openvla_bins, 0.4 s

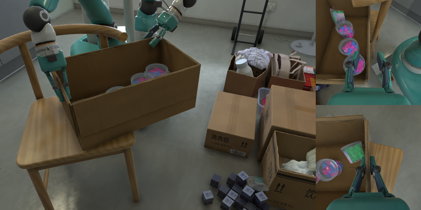R -288 -27 759, 25 94 22, -86 32 -39, 8. L -34 -267 1023, -68 73 7, -50 -53 68, 48. Camera 1010, 0 -77 -63

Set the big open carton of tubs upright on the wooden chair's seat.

128 128 127 128 128 128 0 164 99 119 119 108 141 128
